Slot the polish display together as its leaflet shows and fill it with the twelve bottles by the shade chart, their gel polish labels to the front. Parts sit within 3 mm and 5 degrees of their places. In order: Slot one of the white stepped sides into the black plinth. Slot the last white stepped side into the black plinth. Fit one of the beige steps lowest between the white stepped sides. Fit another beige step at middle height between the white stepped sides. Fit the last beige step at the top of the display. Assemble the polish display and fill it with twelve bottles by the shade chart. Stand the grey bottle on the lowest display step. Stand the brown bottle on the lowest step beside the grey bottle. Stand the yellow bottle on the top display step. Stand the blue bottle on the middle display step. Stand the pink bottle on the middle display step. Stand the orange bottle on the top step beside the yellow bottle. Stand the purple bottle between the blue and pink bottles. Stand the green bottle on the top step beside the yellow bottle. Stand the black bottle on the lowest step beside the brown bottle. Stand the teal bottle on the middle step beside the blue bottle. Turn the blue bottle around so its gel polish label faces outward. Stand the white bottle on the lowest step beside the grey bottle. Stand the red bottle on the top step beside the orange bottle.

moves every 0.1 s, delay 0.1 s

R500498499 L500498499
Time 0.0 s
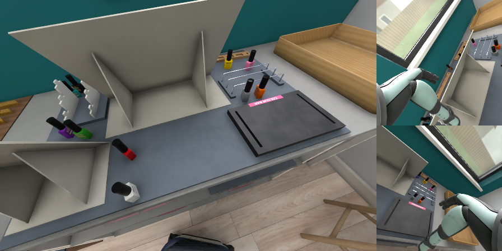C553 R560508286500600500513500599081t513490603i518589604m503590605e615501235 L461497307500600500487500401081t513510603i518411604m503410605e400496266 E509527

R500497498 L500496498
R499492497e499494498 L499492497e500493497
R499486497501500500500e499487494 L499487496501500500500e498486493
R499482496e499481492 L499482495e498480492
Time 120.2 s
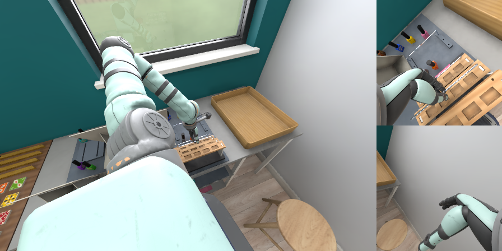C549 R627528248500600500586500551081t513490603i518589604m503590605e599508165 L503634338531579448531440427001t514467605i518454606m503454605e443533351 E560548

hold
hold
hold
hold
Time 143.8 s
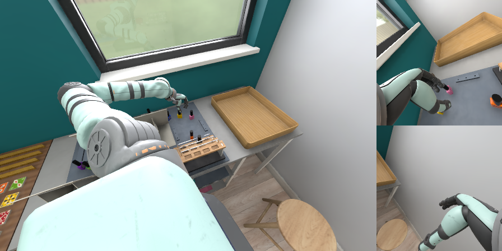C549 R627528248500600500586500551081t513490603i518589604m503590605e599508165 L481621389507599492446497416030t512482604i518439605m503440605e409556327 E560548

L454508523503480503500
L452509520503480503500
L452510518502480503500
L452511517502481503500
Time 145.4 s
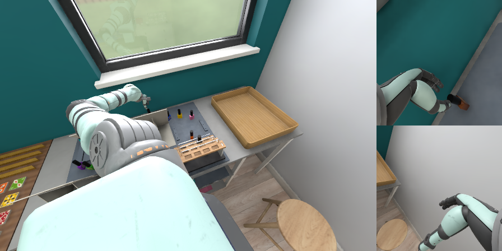C549 R628528248500600500586500551081t513490603i518589604m503590605e599508165 L420639415500600500510500400030t512482604i518439605m503440605e410568324 E560548

L500508498500499500500
L500518498500498500500
L499518498500498501500
L500514498
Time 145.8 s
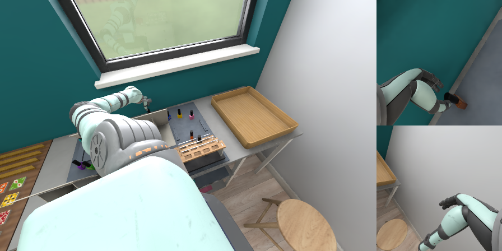C549 R628528248500600500586500551081t513490603i518589604m503590605e599508165 L420643415500600500511500401030t512482604i518439605m503440605e411571324 E560548

L500507499
L500502499
hold
hold
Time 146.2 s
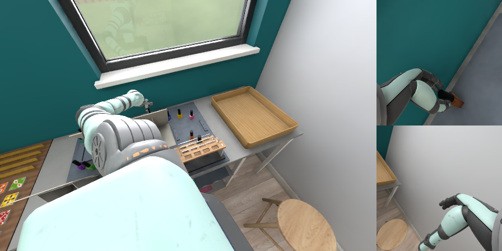C549 R628528248500600500586500551081t513490603i518589604m503590605e599508165 L420648415499600500512500401030t512482604i518439605m503440605e412574325 E560548

hold
Lt501491500i500509501m500510500
hold
Li500509500
hold
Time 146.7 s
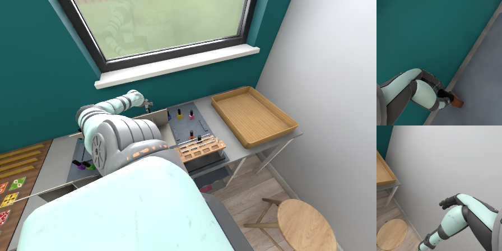C549 R628528248500600500586500551081t513490603i518589604m503590605e599508165 L420648415499600500512500401015t513475604i518447606m503448605e412574325 E560548

Lt500496500i499504499m501502500
Lt501494500i499506499m501503500
Lt501491499i499508498m501504499
Lt501489498i499509497m500505498
Lt501487497i499510497m500505498
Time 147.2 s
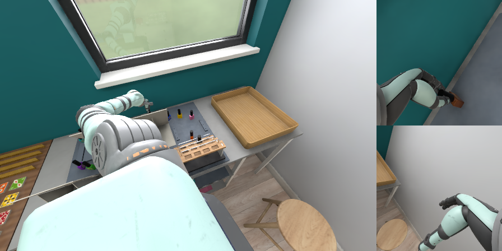C549 R628528248500600500586500551081t513490603i518589604m503590605e599508165 L420648415499600500512500401013t513475606i518449606m504450606e412574325 E560548

Lt501486495i499511496m500505497
hold
hold
L502487497500502500500
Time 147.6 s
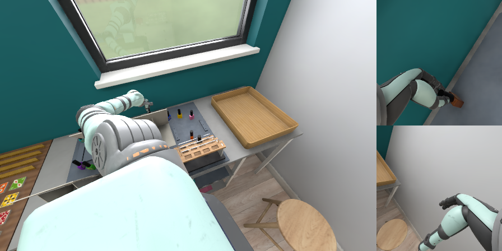C549 R628528248500600500586500551081t513490603i518589604m503590605e599508165 L420648415499600500512500401012t513475605i517450606m504451605e412574325 E560548

L507475494500505500500
L519468488500510500500
L531465481500514500500
L538467477500517500500
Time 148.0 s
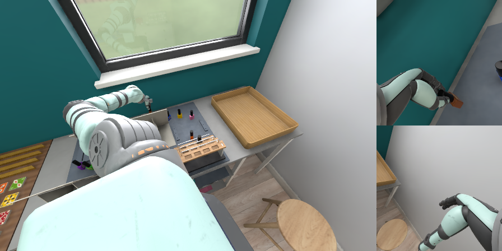C549 R628528248500600500586500551081t513490603i518589604m503590605e599508165 L426637411499600500502500400012t513475605i517450606m504451605e409567322 E560548

L541471476500520499500e490492487
L542473475499522499500e492510483
L542473475499522500500e496518486
L542473475500523500500e499516491
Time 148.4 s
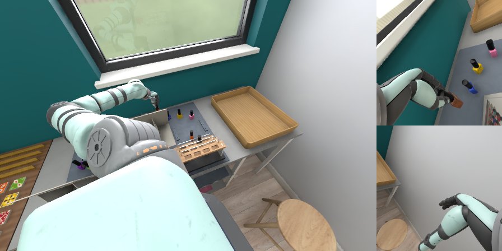C549 R628528248500600500586500551081t513490603i518589604m503590605e599508165 L444625401499600500472500404012t513475605i517450606m504451605e404563317 E560548

L542473475500525500500e500504498
L542474474499526500500e501495504
L542475472499525499500e502502503
L542479469500525499500e504506504
